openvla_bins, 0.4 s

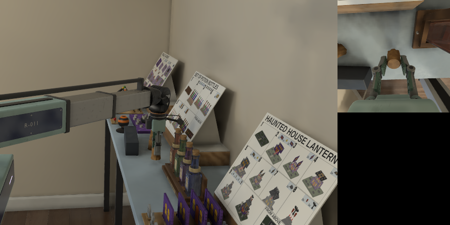R -51 150 1711, -6 97 24, 21 25 -95, 36. Base. Camera 1429, 5 -97 -25

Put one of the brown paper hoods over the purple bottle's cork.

146 88 49 126 126 135 88 128 128 128
